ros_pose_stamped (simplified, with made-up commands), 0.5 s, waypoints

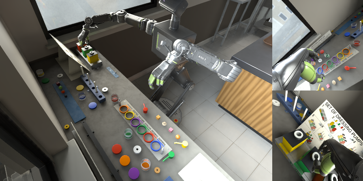R 518 -572 136, 0 -1 -100, 92 39 0, 14, tips 17 26 106, 17 67 108, 6 43 72, -10 40 62, -22 39 56. L 425 327 348, -1 0 -100, -100 0 1, 58, tips 15 -11 124, 24 -83 125, 7 -83 125, -10 -40 66, -22 -39 60. Base. Camera 872 785 962, -38 -57 -73, -83 55 1
right_pose: {position: {x: 0.5183, y: -0.5716, z: 0.1355}, orientation: {x: 0.551, y: 0.835, z: -0.004, w: 0.003}}
right_gripper: {position: 0.0142}
right_thumb: {thumb_x: 0.0174, thumb_y: 0.0262, thumb_z: 0.1064}
right_index: {index_x: 0.0172, index_y: 0.0673, index_z: 0.1078}
right_middle: {middle_x: 0.0065, middle_y: 0.0435, middle_z: 0.0718}
right_ring: {ring_x: -0.0100, ring_y: 0.0401, ring_z: 0.0617}
right_little: {little_x: -0.0219, little_y: 0.0390, little_z: 0.0556}
left_pose: {position: {x: 0.4248, y: 0.3269, z: 0.3477}, orientation: {x: 0.707, y: -0.707, z: -0.005, w: 0.002}}
left_gripper: {position: 0.0576}
left_thumb: {thumb_x: 0.0147, thumb_y: -0.0106, thumb_z: 0.1243}
left_index: {index_x: 0.0241, index_y: -0.0832, index_z: 0.1252}
left_middle: {middle_x: 0.0067, middle_y: -0.0831, middle_z: 0.1253}
left_ring: {ring_x: -0.0097, ring_y: -0.0401, ring_z: 0.0658}
left_little: {little_x: -0.0216, little_y: -0.0388, little_z: 0.0596}
base: {forward: 0.0000, left: 0.0000, turn_left: 0.000}

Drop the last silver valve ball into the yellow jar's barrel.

right_pose: {position: {x: 0.5178, y: -0.5713, z: 0.1449}, orientation: {x: 0.551, y: 0.835, z: -0.004, w: 0.002}}
right_gripper: {position: 0.0141}
right_thumb: {thumb_x: 0.0174, thumb_y: 0.0261, thumb_z: 0.1066}
right_index: {index_x: 0.0171, index_y: 0.0672, index_z: 0.1079}
right_middle: {middle_x: 0.0065, middle_y: 0.0438, middle_z: 0.0734}
right_ring: {ring_x: -0.0100, ring_y: 0.0401, ring_z: 0.0662}
right_little: {little_x: -0.0214, little_y: 0.0389, little_z: 0.0590}
left_pose: {position: {x: 0.4250, y: 0.3268, z: 0.3477}, orientation: {x: 0.707, y: -0.707, z: -0.005, w: 0.003}}
left_gripper: {position: 0.0578}
left_thumb: {thumb_x: 0.0148, thumb_y: -0.0112, thumb_z: 0.1245}
left_index: {index_x: 0.0241, index_y: -0.0834, index_z: 0.1252}
left_middle: {middle_x: 0.0066, middle_y: -0.0825, middle_z: 0.1253}
left_ring: {ring_x: -0.0098, ring_y: -0.0400, ring_z: 0.0658}
left_little: {little_x: -0.0214, little_y: -0.0388, little_z: 0.0596}
base: {forward: 0.0002, left: -0.0001, turn_left: 0.000}
